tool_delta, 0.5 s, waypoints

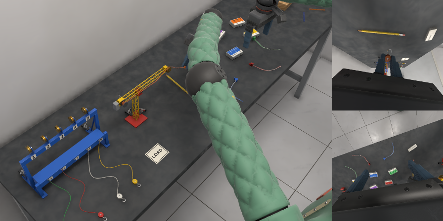R 360 803 1059, 0 100 0, -73 0 -69, 110. L 116 979 1092, -44 76 -48, 60 -15 -78, 15. Camera 1894, 2 76 65, 100 -3 0

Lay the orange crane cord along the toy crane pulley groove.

R501500499500500500500 L483505577496486500485
